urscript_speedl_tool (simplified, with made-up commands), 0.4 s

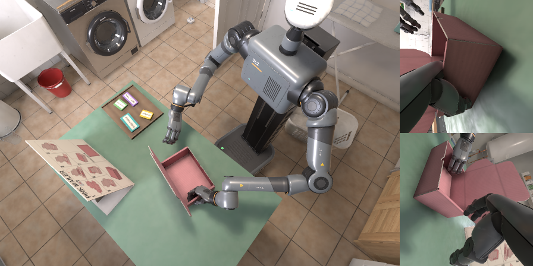R -161 996 460, -50 83 -23, 15 -17 -97, 78, tips 17 -1 123, 28 94 125, 6 94 124, -17 94 121. L -28 1097 146, -50 77 -39, 56 -6 -82, 4, tips 13 -41 122, 25 -62 124, 6 -61 124, -14 -61 121. Base. Camera 1124, -1 91 42, 100 1 0

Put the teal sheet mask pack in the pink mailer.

right: speedl(in_tool([-0.105, -0.102, 0.062, 0.28, 0.27, 0.61]), a=5)
right: rq_move(47)
right: set_thumb([0.000, 0.000, 0.000])
right: set_index([0.000, 0.000, 0.000])
right: set_middle([0.000, 0.000, 0.000])
right: set_ring([0.000, 0.000, 0.000])
left: speedl(in_tool([0.000, 0.000, 0.000, 0.00, 0.00, 0.00]), a=5)
left: rq_move(255)
left: set_thumb([0.000, 0.000, 0.000])
left: set_index([0.000, 0.000, 0.000])
left: set_middle([0.000, 0.000, 0.000])
left: set_ring([0.000, 0.000, 0.000])
set_base([0.000, 0.000, 0.000])
